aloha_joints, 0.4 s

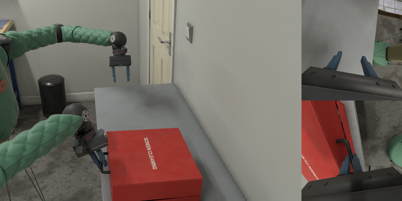R joints 88 87 -93 142 -112 76 -32, 530 -391 98, 35 0 -94, -94 -1 -35, 10. L joints 73 66 -71 119 106 -71 -41, 658 247 145, 0 -53 -85, -100 0 0, 59. Torso joints 603. Base. Camera 531 -1376 831, 15 88 -45, 99 -17 1
[1.279, 1.158, -1.239, 2.081, 1.848, -1.239, -0.710, 0.53, 1.532, 1.512, -1.629, 2.481, -1.957, 1.318, -0.560, 0.09, 0.603, 0.000, 0.000, 0.000]

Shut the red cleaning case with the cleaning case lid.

[1.279, 1.157, -1.239, 2.080, 1.849, -1.239, -0.711, 0.53, 1.515, 1.513, -1.637, 2.480, -1.970, 1.303, -0.549, 0.06, 0.603, 0.000, 0.000, 0.000]
